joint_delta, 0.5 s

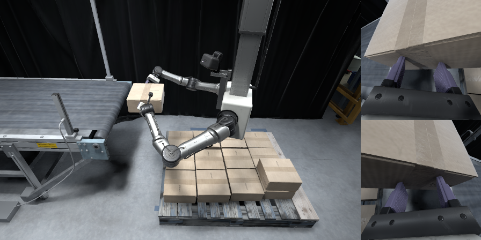R joints 75 26 -46 62 112 -78 86, 679 -121 865, 7 90 -43, 79 21 57, 60. L joints 73 49 -57 104 90 -48 134, 604 159 865, 51 -74 -44, -79 -21 -57, 60. Torso joints 26. Base. Camera 64 1203 1621, 21 -77 -60, -96 -27 2

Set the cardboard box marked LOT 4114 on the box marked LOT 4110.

R423490487586468574515499 L414543501536498563452499 B500500500
